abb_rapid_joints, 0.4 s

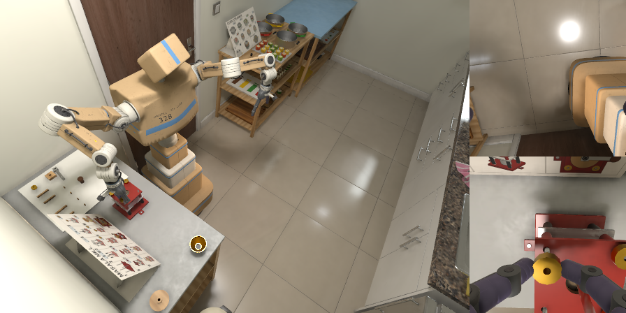R joints -2 131 -11 126 -52 25 -53, 256 -478 174, 0 0 -100, -100 -8 0, 19, tips 0 -19 146, 0 17 146. L joints 127 -13 104 93 84 34 -77, 385 414 254, 0 0 -100, 0 -100 0, 126, tips 0 75 146, 0 -74 147. Torso joints 493. Base. Camera 933 -660 1305, -32 52 -79, 77 63 10
T_ROB_R: MoveAbsJ [-2.3,131.3,-11.0,125.7,-52.5,24.5,-53.3], vmax, fine, tool0;
T_ROB_R: g_MoveTo 19.0;
T_ROB_R: Set_thumb [0.0,-18.7,145.6];
T_ROB_R: Set_index [0.0,17.0,146.2];
T_ROB_L: MoveAbsJ [127.1,-13.2,103.8,92.7,83.7,34.4,-77.1], vmax, fine, tool0;
T_ROB_L: g_MoveTo 126.1;
T_ROB_L: Set_thumb [0.0,74.5,146.0];
T_ROB_L: Set_index [0.0,-74.1,146.5];
Set_torso [493.0];
Set_base [0.0,0.0,0.0];

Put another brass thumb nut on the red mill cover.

T_ROB_R: MoveAbsJ [-3.7,130.2,-11.1,125.9,-51.9,22.6,-53.1], vmax, fine, tool0;
T_ROB_R: g_MoveTo 4.5;
T_ROB_R: Set_thumb [0.0,-6.3,140.8];
T_ROB_R: Set_index [0.0,0.1,139.4];
